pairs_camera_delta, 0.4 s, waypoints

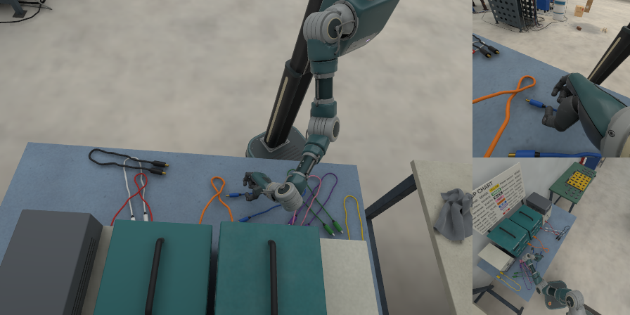R 32 123 1152, -56 47 68, -14 -87 48, 13, tips 18 27 107, 18 67 108, 6 43 74, -10 40 66, -21 39 60. Base. Camera 1108, 8 -48 -87

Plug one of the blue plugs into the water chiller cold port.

position x=-23 y=+17 z=+28 rotation rx=+0.3 ry=+0.4 rz=-0.1 grip=+1 thumb thumb_x=+0 thumb_y=+0 thumb_z=+0 middle middle_x=+0 middle_y=+0 middle_z=+0 ring ring_x=+0 ring_y=+1 ring_z=+0 little little_x=+1 little_y=+0 little_z=+0 | base forward=+0 left=+0 turn_left=+0.0
